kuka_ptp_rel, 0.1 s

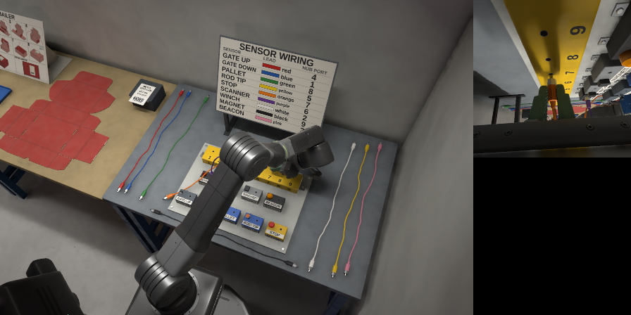R joints 27 59 58 39 86 -125, 601 -173 904, 4 69 -72, -100 5 0, 13. Torso joints 463. Base. Camera -119 -367 2116, 49 24 -84, 34 -94 -6

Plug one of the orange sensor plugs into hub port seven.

PTP_REL {A1 0.00, A2 0.30, A3 0.05, A4 0.02, A5 -0.26, A6 -0.22}
GRIP(0.0)
